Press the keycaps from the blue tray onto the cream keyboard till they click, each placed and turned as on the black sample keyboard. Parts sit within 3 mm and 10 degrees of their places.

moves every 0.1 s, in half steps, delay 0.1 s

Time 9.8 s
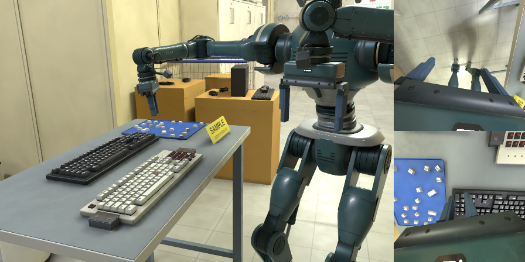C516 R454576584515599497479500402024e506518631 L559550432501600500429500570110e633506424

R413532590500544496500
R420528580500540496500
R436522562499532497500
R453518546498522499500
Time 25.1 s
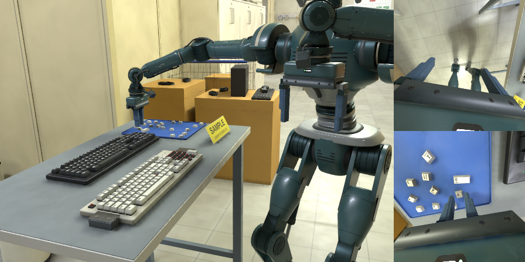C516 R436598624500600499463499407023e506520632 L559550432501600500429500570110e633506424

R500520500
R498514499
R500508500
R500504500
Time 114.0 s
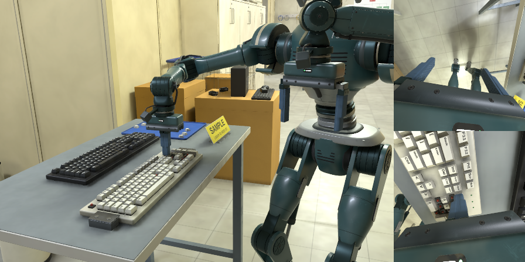C516 R473594521500600499407500537000e490535594 L559550432501600500429500570110e633505424

R500530500
R500530500
hold
hold
R500504500
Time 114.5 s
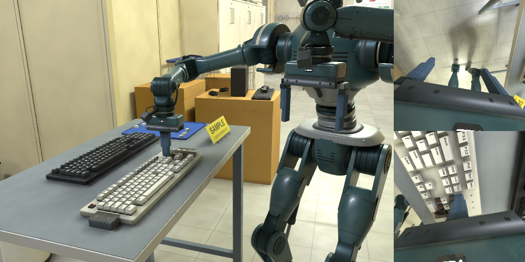C516 R473595521500600499407500537000e490536594 L560550432500600500429500570110e633506424

R498482504501500498523
R490472524
R482474549
R470486578
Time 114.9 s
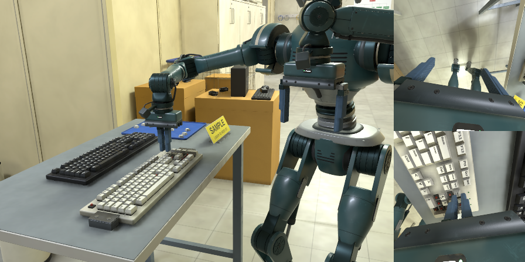C516 R472591525500600500407500537014e490534596 L559550431501600500428500570110e633506424

R462494597
R456496614
R456496618
R454498622500502500500
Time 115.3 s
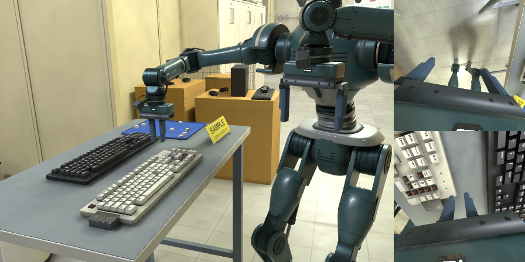C516 R464590545500600499407500537023e494529611 L559550432501600500429500570110e633506424

R454502624
R452504623
R453504621
R454506622
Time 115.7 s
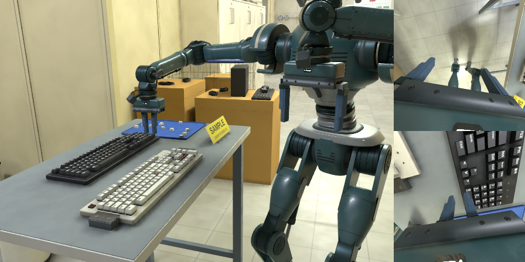C516 R454590571500600499407500538023e501523626 L559550432501600500429500570110e633506424

R455506620
R454508622
R454510622500502500500
R454512622
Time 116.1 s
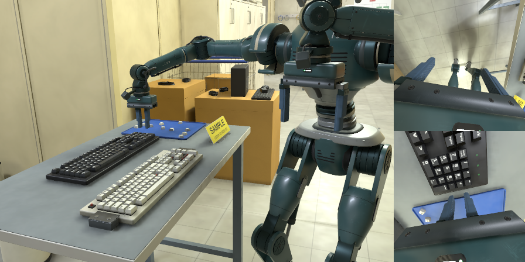C516 R444591596500600499407501538023e507518632 L559550432501600500429500570110e633506424

R454512622
R459512611
R462514599502500501500
R470514578
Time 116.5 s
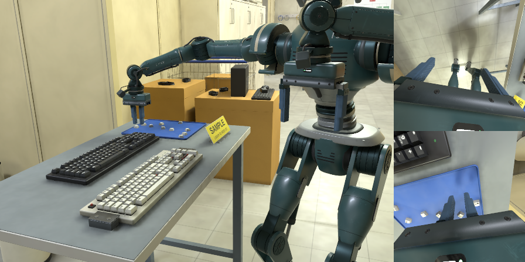C516 R434594623500600499408501539023e506520631 L559550432501600500429500570110e633506424

R478512560
R485510537
R492508520
hold
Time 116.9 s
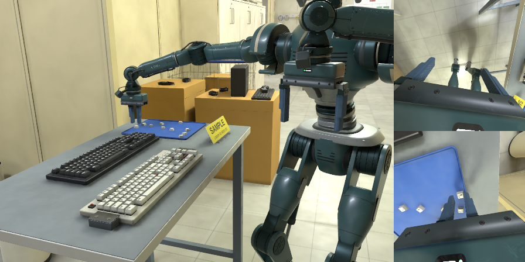C516 R430596632500600499408501539023e503523627 L559550432501600500429500570110e633506424

R499502502
hold
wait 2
R500506500500502500500
R500512500
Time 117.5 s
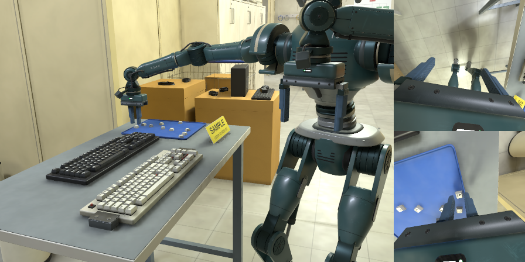C516 R430597633500600499408500539023e503524627 L559550432501600500429500570110e633506424

R500516500
R500516500
R501512498
R503506499
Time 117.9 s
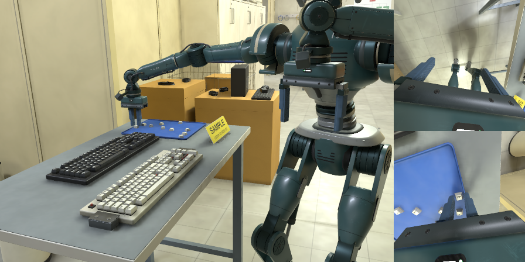C516 R430600633500600499408500539023e502525626 L559550432501600500429500570110e633506424

R513502495
R523500492
R518500492
R506502496
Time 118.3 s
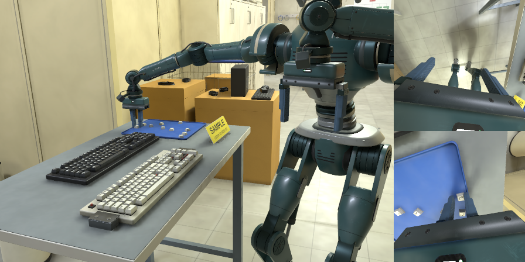C516 R433600632500600499408500539023e504523629 L559550432501600500429500570110e633506424

R500506500
R500508500
R500508500
hold
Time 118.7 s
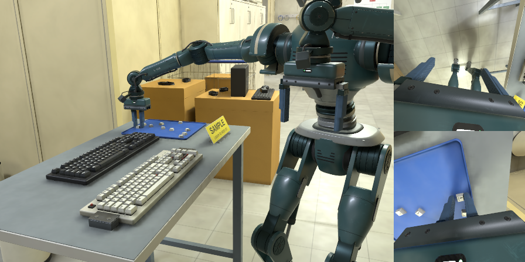C516 R433601631500600499408500539023e504522629 L559550432501600500429500570110e633506424

hold
R497502501500500500491
hold
hold
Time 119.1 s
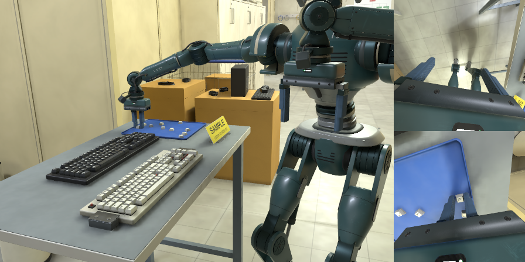C516 R433602631500600499408500539018e504523629 L559550432501600500429500570110e633506424

R501502498
R501502498500500500496
hold
hold
R500484500500500500500
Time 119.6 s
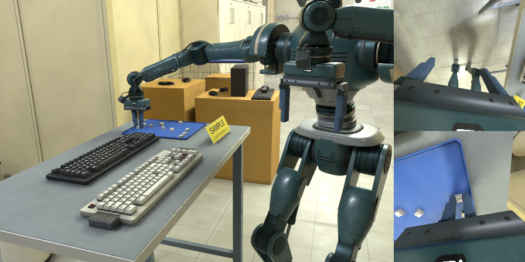C516 R433602631500600499408500539018e504522629 L559550432501600500429500570110e633506424

R502468496
R510462480
R522470457
R533474429
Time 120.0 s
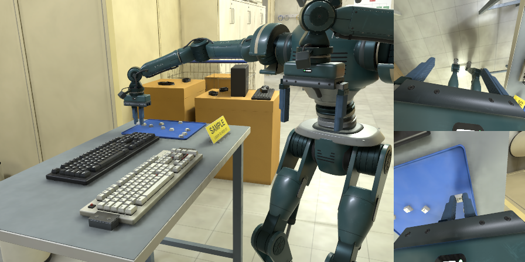C516 R436595627500600500408500539018e507518633 L559550432501600500428500570110e633506424

R543476410
R549480395
R554484388498498499500
R556486385
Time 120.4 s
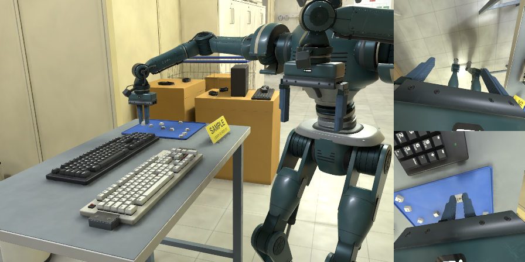C516 R446591606499600500408499539018e511513636 L559550432501600500429500570110e633506424

R556488385
R557492383
R557494383
R556494385
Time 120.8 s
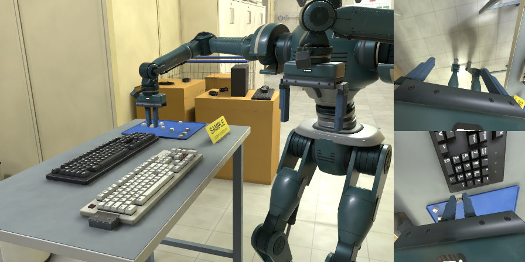C516 R456589585499600500408500538018e510514635 L559550432501600500429500570110e633506424

R556496385498498499500
R557500383
R557502383
R557506383e458550433
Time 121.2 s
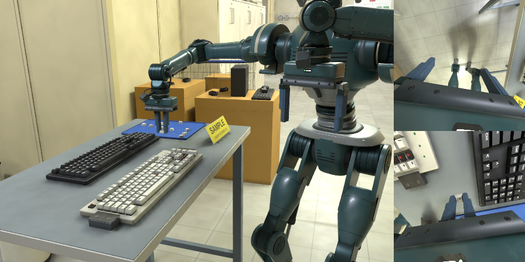C516 R468588561500600499407500538018e504521628 L559550432501600500429500570110e633506424

R555506386500498500500
R553510392
R548514405
R538514423
